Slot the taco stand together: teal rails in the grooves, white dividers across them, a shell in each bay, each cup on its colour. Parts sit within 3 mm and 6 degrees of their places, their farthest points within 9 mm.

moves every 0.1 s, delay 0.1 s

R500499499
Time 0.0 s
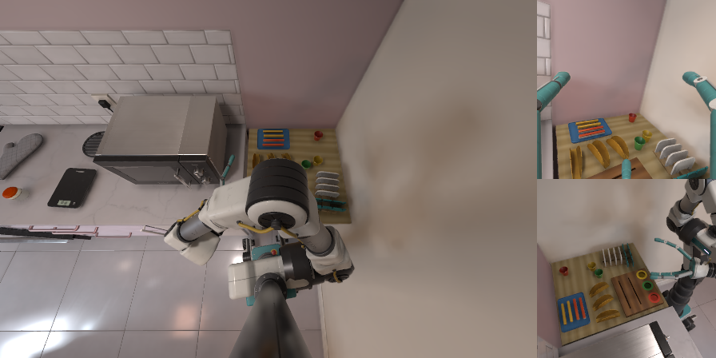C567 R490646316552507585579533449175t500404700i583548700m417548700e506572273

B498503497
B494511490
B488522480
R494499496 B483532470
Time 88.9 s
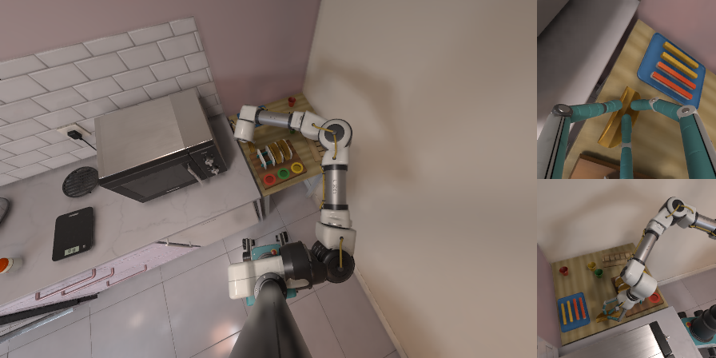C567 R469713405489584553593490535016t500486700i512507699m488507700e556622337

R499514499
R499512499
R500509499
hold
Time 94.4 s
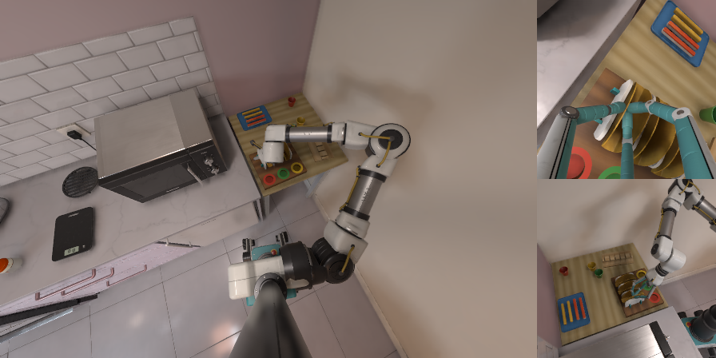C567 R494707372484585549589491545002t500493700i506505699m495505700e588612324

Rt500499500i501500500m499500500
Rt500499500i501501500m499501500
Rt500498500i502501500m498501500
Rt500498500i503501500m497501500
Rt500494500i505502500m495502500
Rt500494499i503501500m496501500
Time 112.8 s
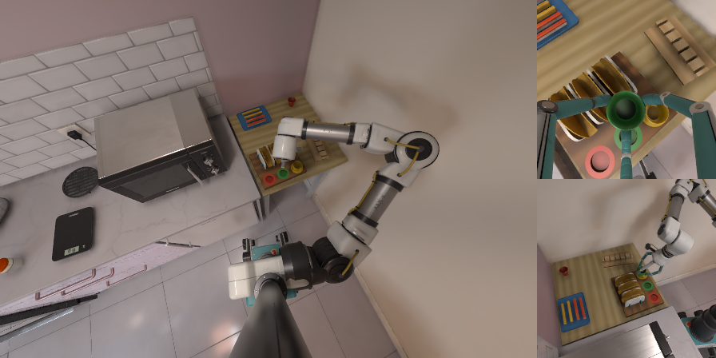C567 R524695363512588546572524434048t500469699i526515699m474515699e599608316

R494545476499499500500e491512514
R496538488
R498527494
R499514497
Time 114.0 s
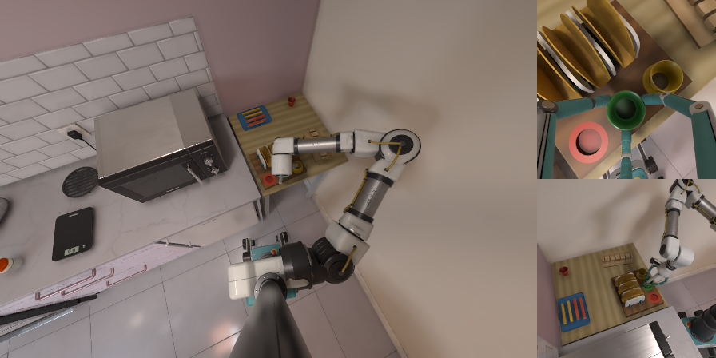C567 R522716353511592536572518433048t500469699i527515699m475515699e596616321

R498507498
R499507499
R499506499
R499504499
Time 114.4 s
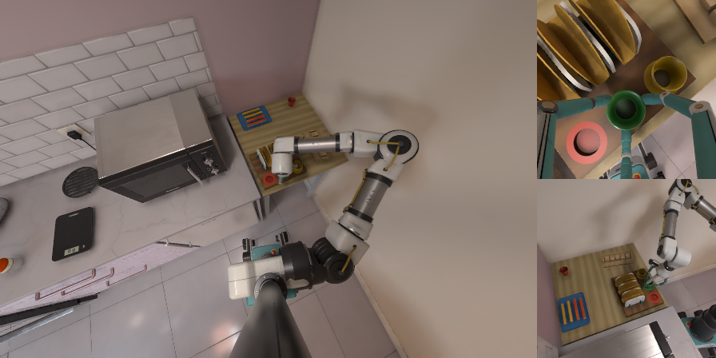C567 R522718352510593535572517432048t500469699i527515700m475515699e596617322

R499503498
hold
hold
R499499499m504496499
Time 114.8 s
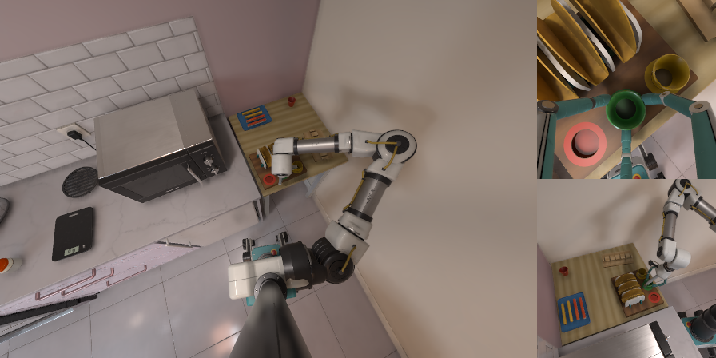C567 R522720352510593535572517432048t500469699i527515700m475515699e596618323

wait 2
R499500499t500503499i497497499m502498499
Rt500499500i500500501m501500500
R499500499i501500500m499500500
Rt500498500i501501500m498501500
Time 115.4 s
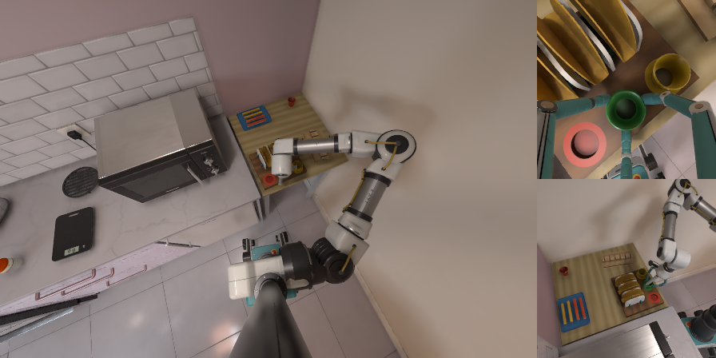C567 R522720352510593535572517432050t500468699i527515700m474515699e596618323

R499494499t500498500i502501499m498501500
R499488499t500497500i503501500m498501500
R499481499t500494500i506503500m494503500e504492493
R499478498t500495500i505503500m494503500
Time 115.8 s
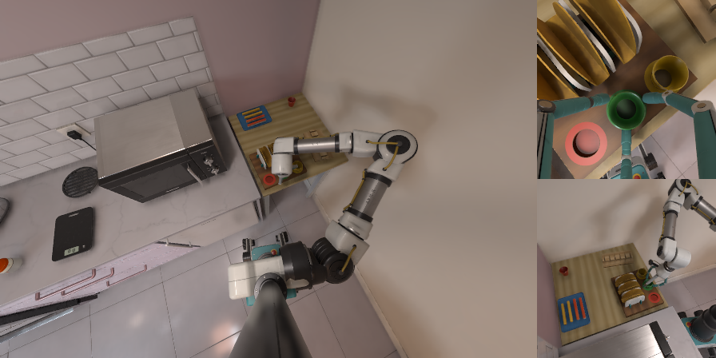C567 R522718352510593535572517432056t500465699i530516700m471517699e596618322

R499476499
R499474499
R500471499i500501500
R500468499
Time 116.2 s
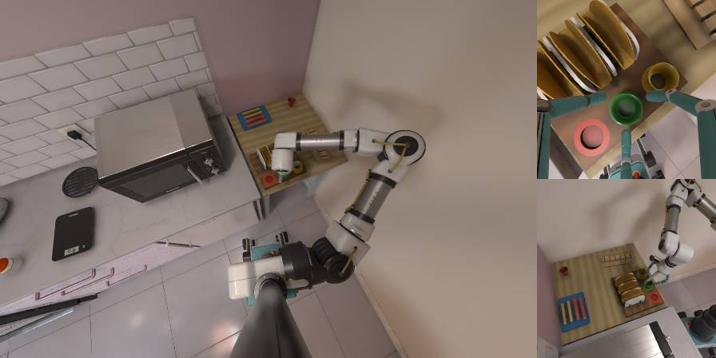C567 R522710352510593535572517433066t500461699i534519700m466519699e597614320

R499467499
R499468499e505488489
R499477498
hold
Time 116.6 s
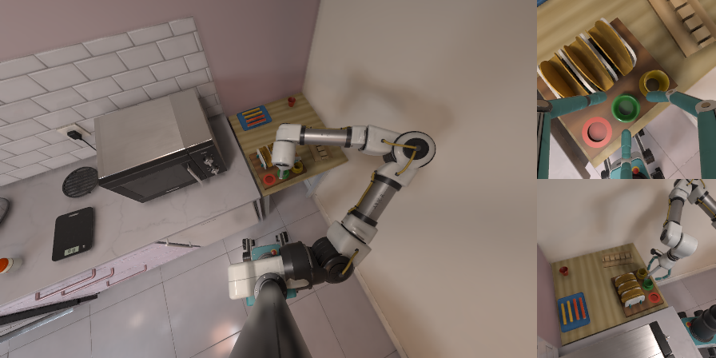C567 R522698353510593535572517432066t500461699i534520700m466519699e599610316

R499496499
hold
hold
B501500501
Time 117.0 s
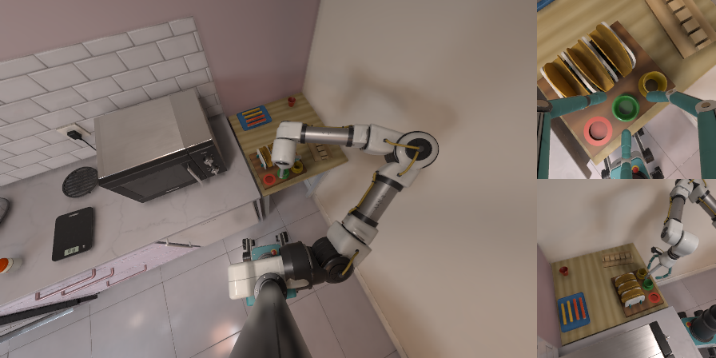C567 R522697353510593535572517432066t500461699i534520700m466519699e600608315

B504496510
B510490527
B517484544
B522479555
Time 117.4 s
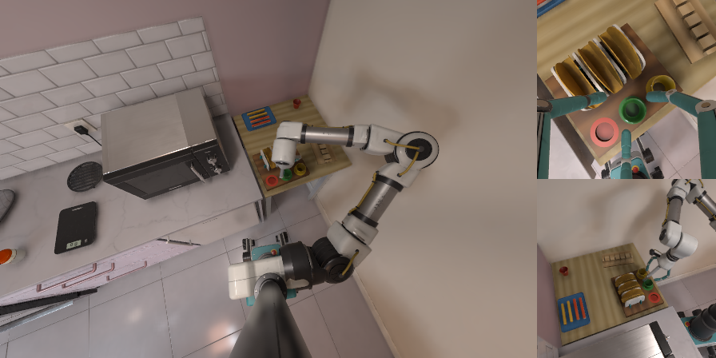C567 R523696353511593535572517433066t500461699i534520700m466519699e602609314

B524478559
B522480555
B518484545
B511490529
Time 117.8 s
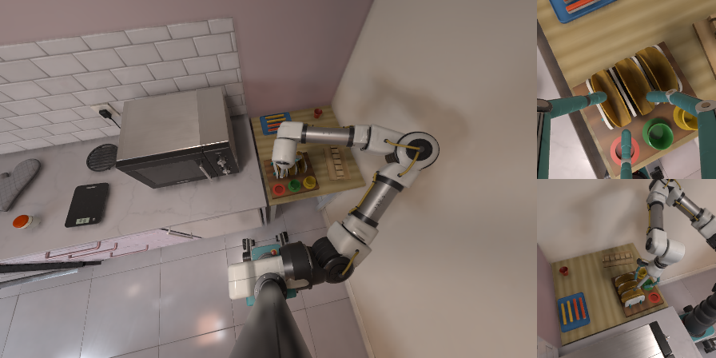C567 R522697352510593534572517432066t500461699i534520700m466519699e600609312

R495498496501500499500
R496498496
hold
hold
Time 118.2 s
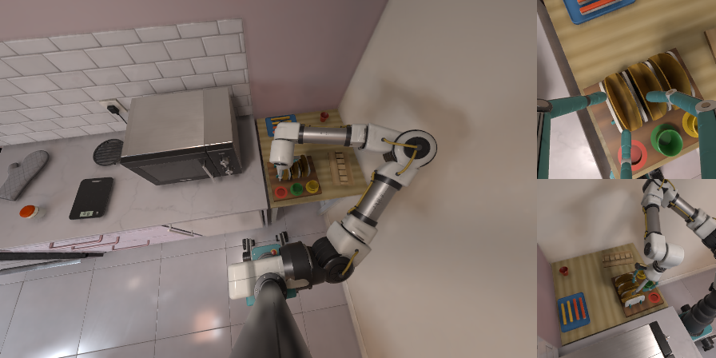C567 R521697352511593535572517433066t500461699i534520700m466519699e597608316

hold
hold
hold
hold
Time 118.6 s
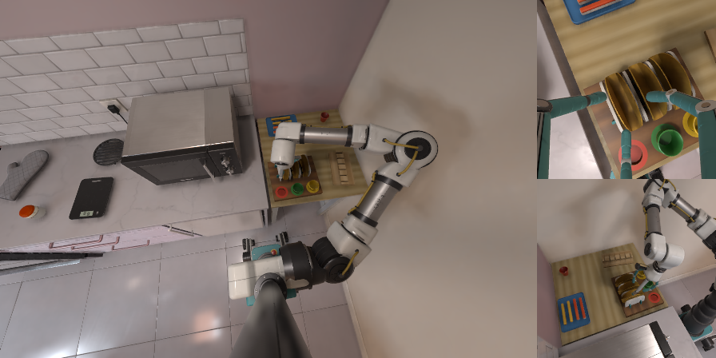C567 R522697353511593535572517432066t500461699i534520700m466519699e599608316

hold
hold
R502495503
R506492509
R514492520501502500500
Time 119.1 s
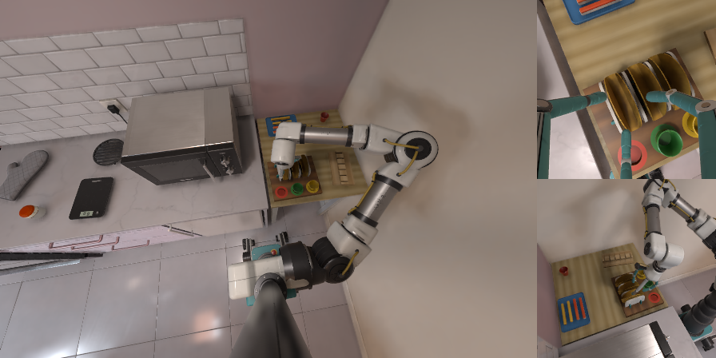C567 R522697353511593535572517432066t500461699i534520700m466519699e599608315

R521496531501503500500
R528501541502504499500
R532504547502504499500
R533505549502504499500e515513496
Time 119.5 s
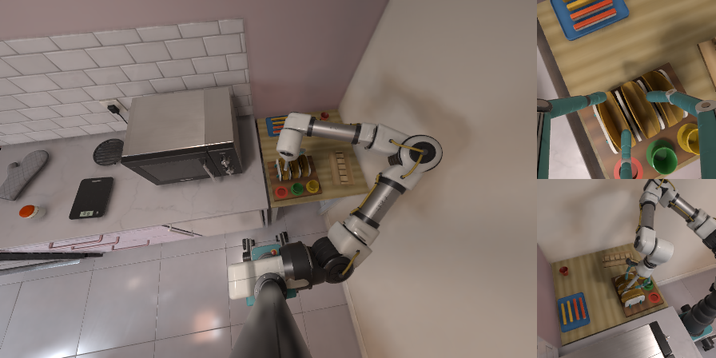C567 R529695363512593536570518431066t500461699i534520700m466519699e604611314

R534505549502504499500
R534504549502504499500
R534504549502504499500
R534505550503504500500
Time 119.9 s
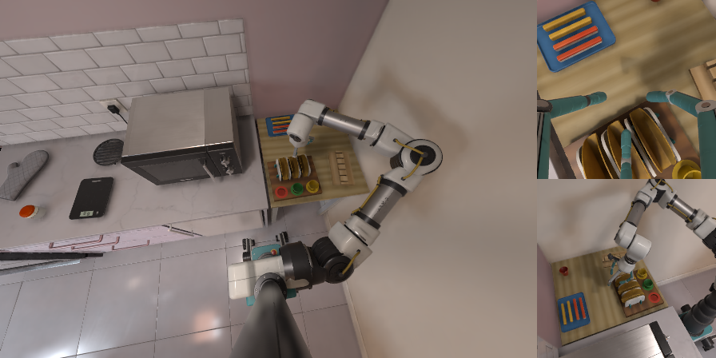C567 R542697382515592536566518427066t500461699i534520700m466519699e608616313

R534505550503504500500
R534505550503505499500e499511506
R534504550503505499500e494509509
R533504549502504499500e492510511
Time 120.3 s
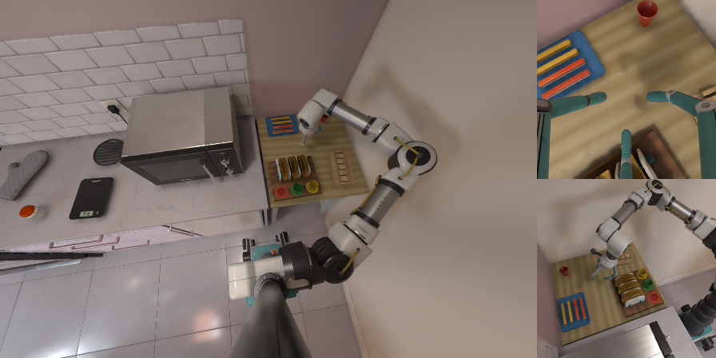C567 R554700400517591537562520424066t500461699i534520700m466519699e608621315

R533504549502504499500e491512512
R533504549503504499500e488512514
R534504550503504499500
R534504550503504499500
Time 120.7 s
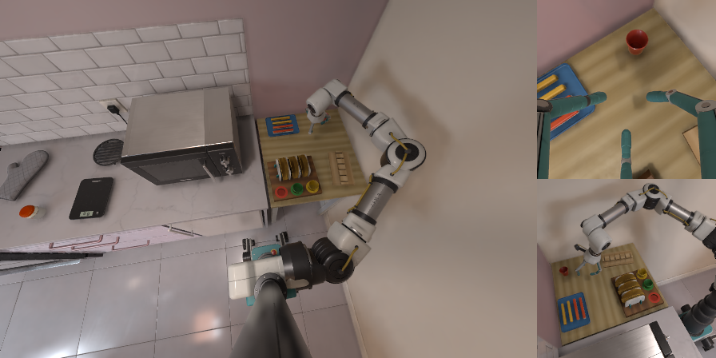C567 R567702419520591538558520421066t500461699i534520700m466519699e604624319

R534504549503504499500
R533506549503504499500
R532508547503504499500
R528514541503504499500
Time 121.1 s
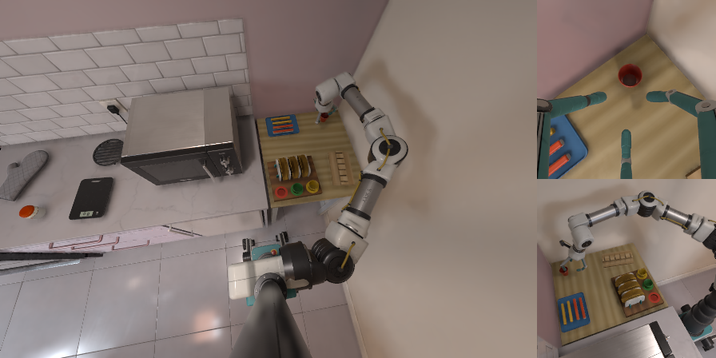C567 R579704437522590539554522419066t500461699i534520700m466519699e596629326

R522519532
R514521519502502499500
R505517508
R501510501
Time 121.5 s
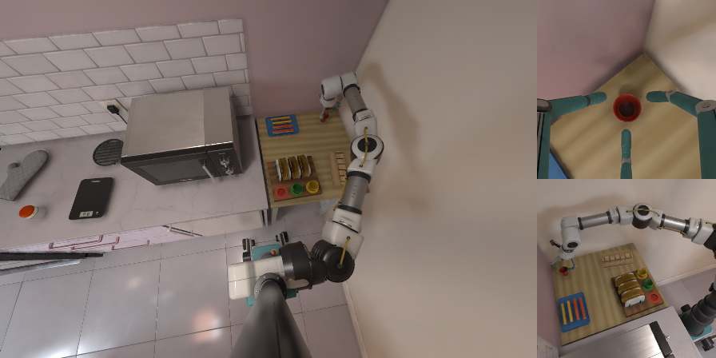C567 R588711450524589539551523417066t500461699i534520700m466519699e586639333

hold
hold
hold
hold
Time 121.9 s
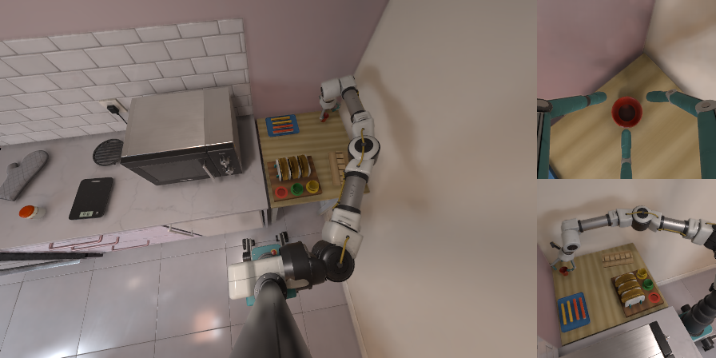C567 R589714451525588540551523417066t500461699i534520700m466519699e586640333

hold
hold
R499498497
hold
hold
R499498497
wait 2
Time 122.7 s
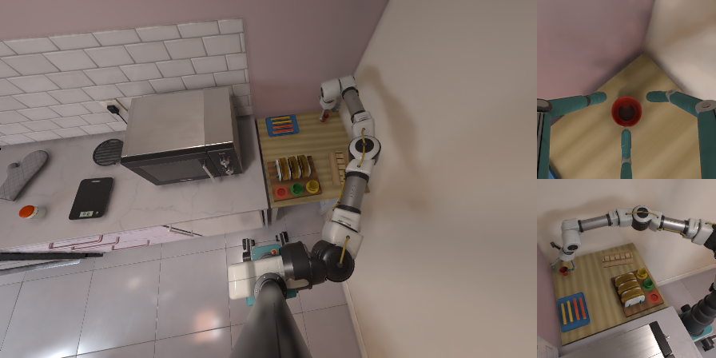C567 R589714451525588540551523417066t500461699i534520700m466519699e586640333

hold
R499506498500501500500
R499514498
R499520498
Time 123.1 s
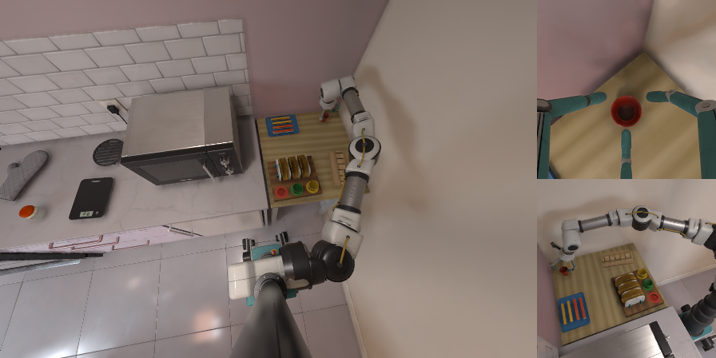C567 R589715451525588540550523417066t500461699i534520700m466519699e587640333

R499519498
R499516498
R499512498
R499507498
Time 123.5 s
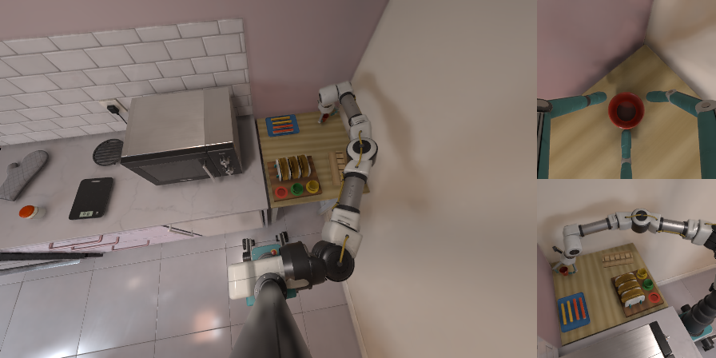C567 R589722451525588539550523417066t500461699i534520700m466519699e586644334

R499502498
hold
hold
R499499498t500505500i496497500m504498500
R499500498
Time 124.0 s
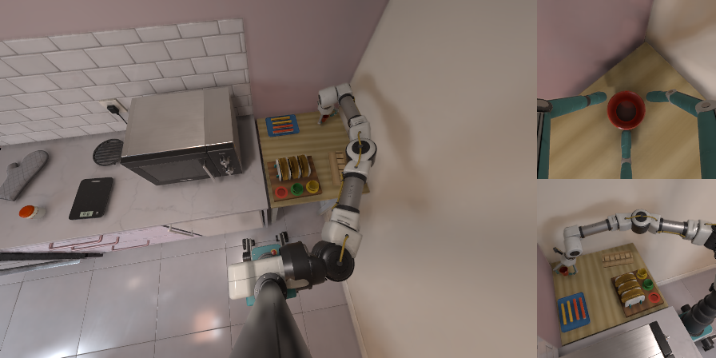C567 R589724451525588540550523417065t500461699i534520700m466519699e586645334

Rt500505500i495497500m504498500
Rt500504500i495498500m504498500
Rt500504500i495498500m504498500
Rt500504500i495497500m504498500
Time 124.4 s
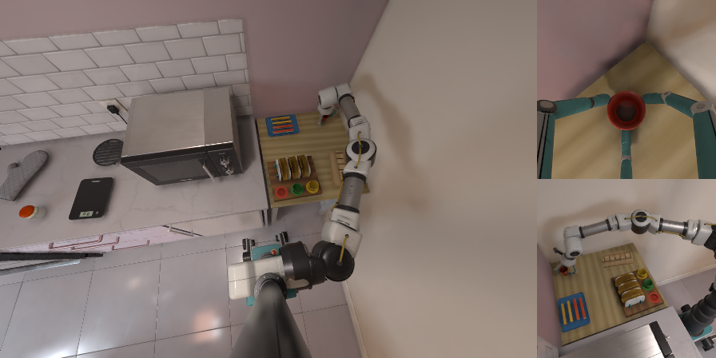C567 R589724451525588540550523417052t500468699i528516700m471516699e586645334

Rt500501500i498498499m501499500
Rt500505499i493496498m506496499
R498491497m507496499
R497484494t500506499i493496499
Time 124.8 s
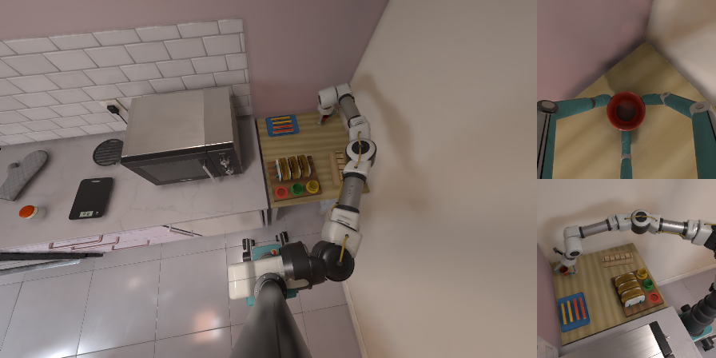C567 R589724451525588539550523417050t500469699i526516699m473516699e586645334

R490477482
R483476468i494495499
R475476455i494495498m506496498
R471479448500500501500e531469475
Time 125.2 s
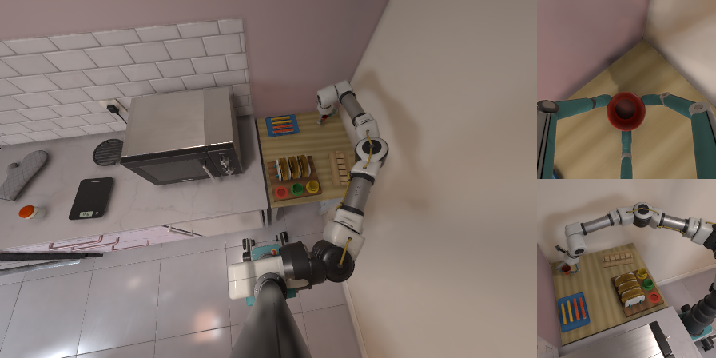C567 R585717444525588540550523417048t500469699i526516700m474515699e591639331

R468480444e527473477
R468481443e523477478
R468481443499499500500
R468482444
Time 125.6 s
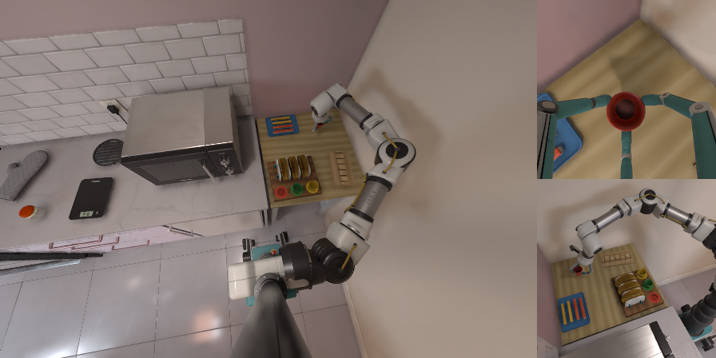C567 R574710425524588541550525417048t500469699i526515699m474515699e602628322

R468482443
R467481443
R467481444
R468481444e506485488
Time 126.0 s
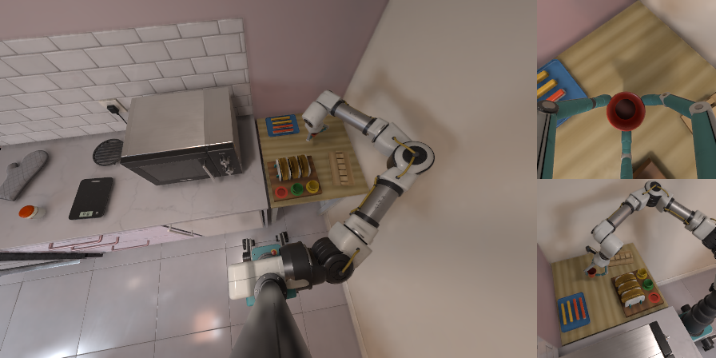C567 R563704404524588541551524418048t500469699i526515699m474515699e608622315

R468482444499500500500e503485490
R468481444e501484491
R468482444
R468482444
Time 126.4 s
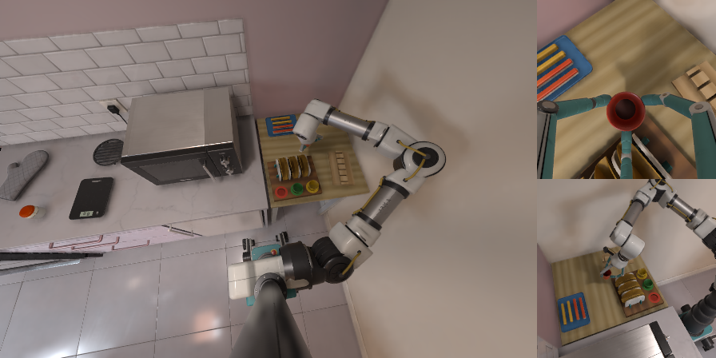C567 R552698385524588541551524418048t500469699i526515699m474515699e609616312

R468482444499499500500
R468482444i495494499m505496499e491483497
R468483444e487481498
R467486443e483480500
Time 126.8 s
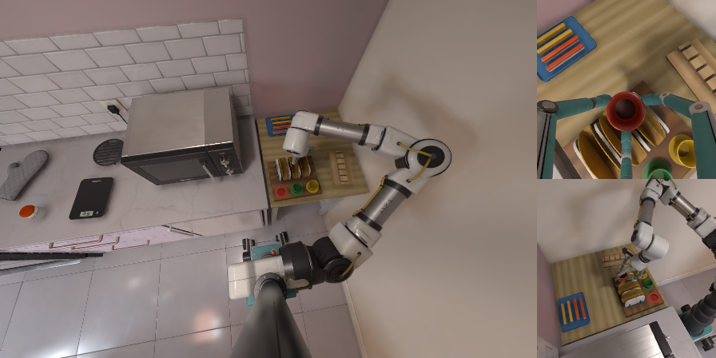C567 R541692365524588541552524418048t500469699i526515699m474515699e607610310

R467490442e480480502
R467496442
R468504443
R469514445
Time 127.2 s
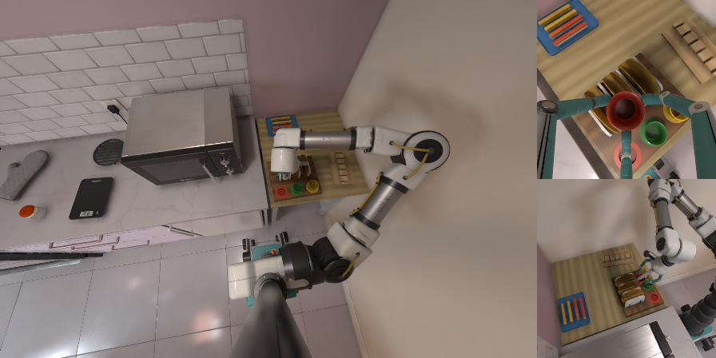C567 R529689344524588541552524418048t500469699i526515700m474515699e598602311

R472528452499499500500e459492518
R477539460e456499521
R484546471
R490547482
